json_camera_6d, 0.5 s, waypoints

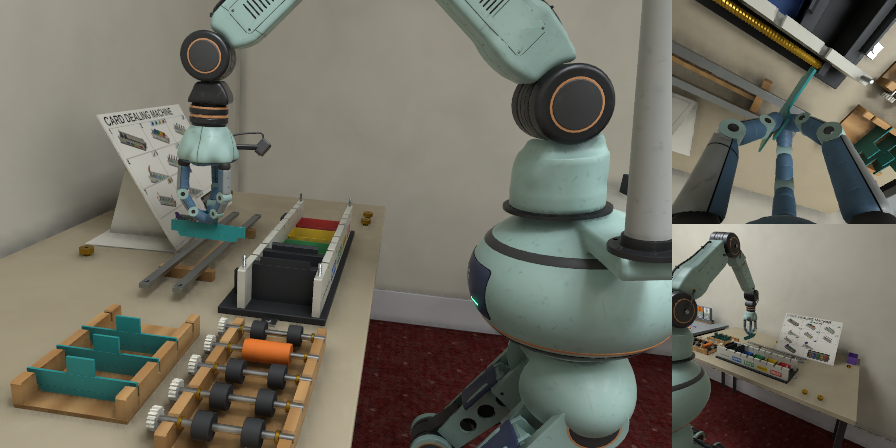R -212 -14 844, -8 96 28, -13 27 -95, 0, tips 0 -9 146, 4 4 145, -6 4 145. Base. Camera 368, 7 -96 -28
{"arm": {"position": [-0.212, -0.014, 0.844], "rotation": [0.989, 0.111, -0.100, -0.127, 0.272, -0.954], "gripper": 0.000, "thumb": [0.000, -0.009, 0.146], "index": [0.004, 0.004, 0.145], "middle": [-0.006, 0.004, 0.145]}, "base": [0.000, 0.000, 0.000]}

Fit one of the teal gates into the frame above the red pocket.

{"arm": {"position": [-0.132, -0.064, 1.014], "rotation": [0.989, 0.114, -0.098, -0.127, 0.285, -0.950], "gripper": 0.017, "thumb": [0.000, 0.011, 0.133], "index": [-0.018, -0.011, 0.126], "middle": [0.016, -0.009, 0.127]}, "base": [0.000, 0.000, 0.000]}
